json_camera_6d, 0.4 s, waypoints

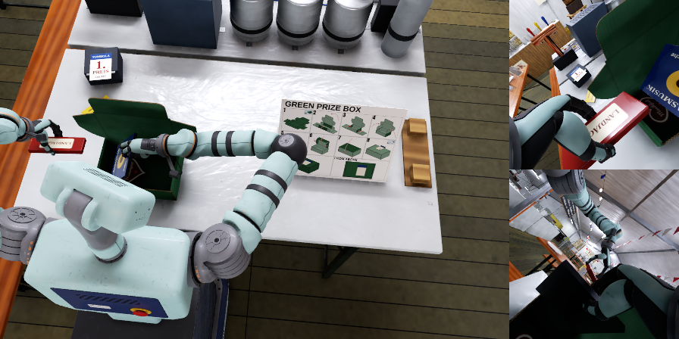R -367 -42 1253, -61 25 75, -79 -31 -54, 5, tips 13 31 104, 17 48 104, 4 49 104. L -578 -75 1237, 15 62 77, -2 78 -62, 50, tips 14 -8 104, 17 -71 105, 4 -70 105. Base. Camera 2111, 2 -40 -91
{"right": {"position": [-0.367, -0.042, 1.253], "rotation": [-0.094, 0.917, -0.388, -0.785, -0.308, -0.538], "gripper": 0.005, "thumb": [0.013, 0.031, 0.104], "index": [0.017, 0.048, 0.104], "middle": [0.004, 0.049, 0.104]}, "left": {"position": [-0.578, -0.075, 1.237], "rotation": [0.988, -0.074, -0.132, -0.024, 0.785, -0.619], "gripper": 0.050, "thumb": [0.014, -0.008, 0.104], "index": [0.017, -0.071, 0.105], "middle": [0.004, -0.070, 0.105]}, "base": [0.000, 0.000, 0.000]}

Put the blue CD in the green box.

{"right": {"position": [-0.374, -0.045, 1.318], "rotation": [-0.069, 0.935, -0.348, -0.762, -0.275, -0.586], "gripper": 0.000, "thumb": [0.013, 0.039, 0.101], "index": [0.017, 0.040, 0.101], "middle": [0.004, 0.044, 0.101]}, "left": {"position": [-0.578, -0.076, 1.238], "rotation": [0.988, -0.075, -0.132, -0.023, 0.784, -0.620], "gripper": 0.035, "thumb": [0.013, -0.019, 0.103], "index": [0.018, -0.065, 0.105], "middle": [0.005, -0.065, 0.104]}, "base": [0.000, 0.000, 0.000]}
